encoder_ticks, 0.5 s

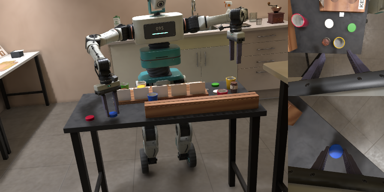R joints 90 38 -106 56 100 -71 -11, 617 -339 38, 9 5 -99, 47 -88 0, 47. L joints 117 76 -106 107 99 -98 -54, 401 400 184, 0 0 -100, -100 -9 0, 74. Torso joints 358. Base. Camera 1979 -220 642, -93 4 -36, 8 99 -10
3076,2482,843,2686,3188,1237,1920,47,3374,2910,844,3271,3173,936,1439,74,358,0,0,2048

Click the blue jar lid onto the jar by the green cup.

3222,2664,812,3080,3150,1181,2128,36,3374,2910,843,3271,3173,937,1439,74,358,0,0,2048
